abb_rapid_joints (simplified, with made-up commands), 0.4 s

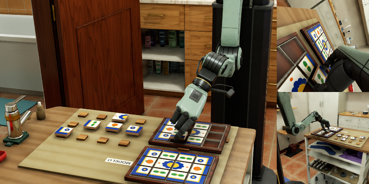R joints -3 6 105 -23 -70 -9, 632 -57 49, 7 -46 -89, 100 6 5, 29, tips 20 22 149, 19 87 150, 8 54 75, -13 52 68. Torso joints 651. Camera 1950 375 790, -84 -37 -39, -38 92 -5
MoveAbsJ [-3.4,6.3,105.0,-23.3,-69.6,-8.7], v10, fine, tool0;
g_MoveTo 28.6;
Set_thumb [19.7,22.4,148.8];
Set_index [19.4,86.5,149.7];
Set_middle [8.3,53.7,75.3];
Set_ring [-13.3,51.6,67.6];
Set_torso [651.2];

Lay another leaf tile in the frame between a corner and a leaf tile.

MoveAbsJ [-3.1,6.6,104.0,-23.1,-69.3,-8.9], v20, fine, tool0;
g_MoveTo 13.1;
Set_thumb [20.0,33.1,147.1];
Set_index [20.3,76.6,147.9];
Set_middle [8.3,53.6,75.9];
Set_ring [-13.3,51.0,67.8];
